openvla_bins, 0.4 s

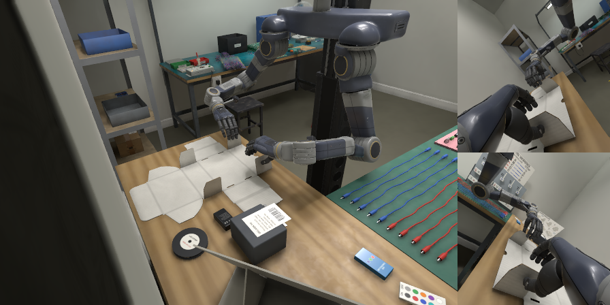R 18 -68 1153, 26 97 3, 26 -4 -97, 38, tips 15 20 124, 21 73 125, 4 73 125, -12 73 122, -28 75 109. L 114 14 1010, -28 52 81, 59 76 -28, 38, tips 15 -20 125, 21 -72 126, 4 -73 125, -12 -73 122, -27 -75 109. Base. Camera 637, -7 -84 -54

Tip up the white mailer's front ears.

148 162 112 102 135 123 96 128 128 128 128 128 128 128 128 128 128 128 128 128 128 128 111 130 167 148 117 142 96 128 128 128 128 128 128 128 128 128 128 128 128 128 128 128 128 128 128
